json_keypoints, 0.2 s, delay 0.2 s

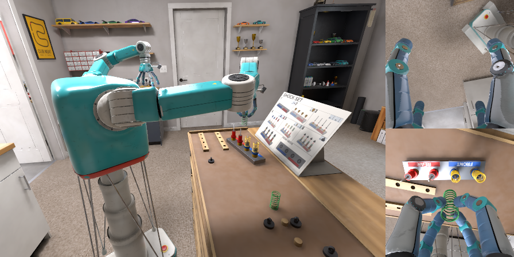R 563 -283 1073, -1 0 -100, -90 -43 1, 21, tips 0 -16 122, 17 0 122, 0 17 122, -17 0 122. L 368 328 1179, -1 0 -100, 0 -100 0, 126, tips 0 73 123, 73 0 123, 0 -73 123, -73 0 123. Base. Camera -101 -763 1327, 55 74 -37, 79 -61 -4
{"right": {"points": [563.6, -282.6, 1193.0, 580.9, -274.5, 1072.8, 544.3, -291.8, 1073.2], "thumb": [0.0, -16.4, 122.3], "index": [16.9, 0.0, 122.5], "middle": [0.0, 17.5, 122.4], "ring": [-16.9, 0.0, 122.1]}, "left": {"points": [369.9, 328.6, 1298.7, 368.4, 255.4, 1178.8, 368.4, 401.5, 1178.6], "thumb": [0.0, 72.7, 123.1], "index": [72.8, 0.0, 123.1], "middle": [0.0, -72.8, 123.1], "ring": [-72.8, 0.0, 123.1]}, "base": [0.0, 0.0, 0.000]}

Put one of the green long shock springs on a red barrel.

{"right": {"points": [591.0, -241.8, 1156.1, 602.6, -237.2, 1036.0, 579.4, -248.1, 1036.1], "thumb": [0.0, -8.4, 118.3], "index": [3.7, -1.0, 116.3], "middle": [0.0, 4.4, 116.4], "ring": [-4.0, -1.0, 115.4]}, "left": {"points": [369.7, 328.9, 1299.3, 368.2, 255.6, 1179.4, 368.2, 401.7, 1179.2]}, "base": [-0.1, 0.0, 0.000]}
